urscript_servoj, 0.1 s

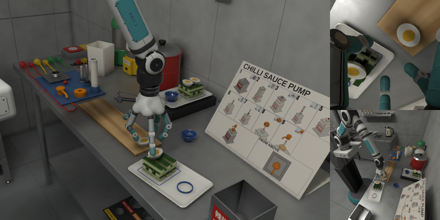R joints 17 46 107 -1 27 3, 541 -148 87, 0 -1 -100, 95 -32 0, 66, tips 0 -41 146, 111 -36 131, 24 33 146, -24 33 146, -108 -35 133. Torso joints 815. Camera -75 -787 672, 64 60 -48, 70 -71 5
servoj([0.2956, 0.8009, 1.8606, -0.0208, 0.4781, 0.0469])
rq_move(149)
set_thumb([0.000, -0.041, 0.146])
set_index([0.111, -0.036, 0.131])
set_middle([0.024, 0.033, 0.146])
set_ring([-0.024, 0.033, 0.146])
set_little([-0.108, -0.035, 0.133])
set_torso([0.815])

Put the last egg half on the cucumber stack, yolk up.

servoj([0.2386, 0.8311, 1.8319, -0.0028, 0.4777, 0.2715])
rq_move(150)
set_index([0.113, -0.037, 0.129])
set_little([-0.112, -0.036, 0.129])
